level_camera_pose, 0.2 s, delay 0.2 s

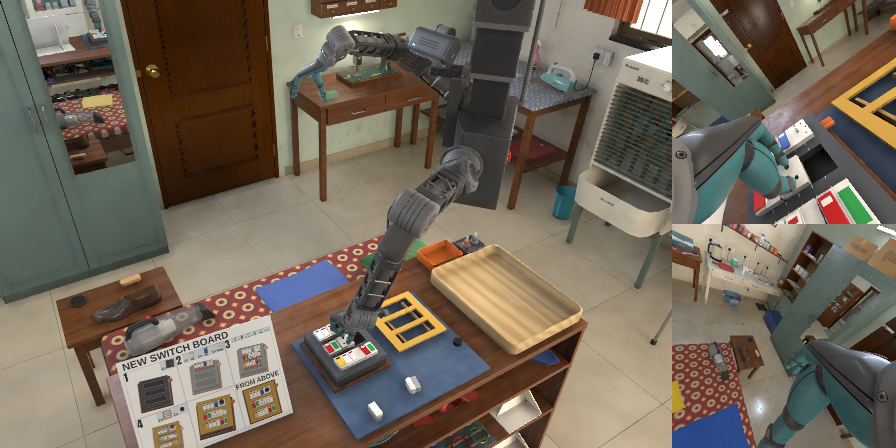R -87 728 1768, 0 100 0, -94 0 33, 96, tips 15 -12 123, 21 106 124, 4 106 125, -13 107 122. L 35 1286 1197, 0 100 0, 51 0 -86, 8, tips 15 -30 125, 16 -64 126, 6 -44 74, -10 -40 66. Base. Camera 1380, 0 58 82, 100 0 0
R478682692500600500406500533096t500500500i500500500m500500500r500500500 L509822549500600500551500414008t500500500i500500500m500500500r500500500 B500500500

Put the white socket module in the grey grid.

L509825549500600499552499414008i499500500
